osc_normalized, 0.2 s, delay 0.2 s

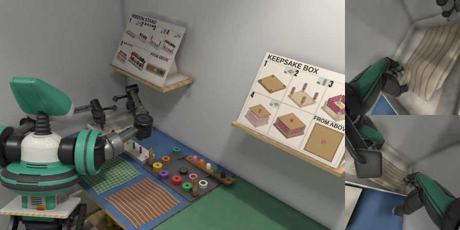R 722 -274 102, -2 -24 -97, 88 45 -13, 80, tips 15 -1 125, 21 94 126, 4 94 126, -12 95 122, -27 94 108. L 713 -87 19, 1 -1 -100, -98 -18 -1, 28, tips 15 -25 124, 21 -68 125, 4 -68 125, -13 -69 122, -28 -70 109. Base. Camera -1235 -657 1165, 88 7 -47, 8 -100 1

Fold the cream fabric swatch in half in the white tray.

[0.000, 0.000, 0.000, 0.000, 0.000, 0.000, -0.67, 0.000, 0.000, 0.000, 0.000, 0.000, 0.000, 0.000, 0.000, 0.000, 0.000, 0.000, 0.000, 0.000, 0.000, 0.000, 0.000, 0.000, 0.000, 0.000, 0.000, 0.000, 0.60, -0.001, -0.015, 0.000, 0.000, 0.013, 0.000, 0.000, 0.013, 0.000, 0.000, 0.016, 0.000, 0.000, 0.016, 0.000, 0.000, 0.000, 0.000]
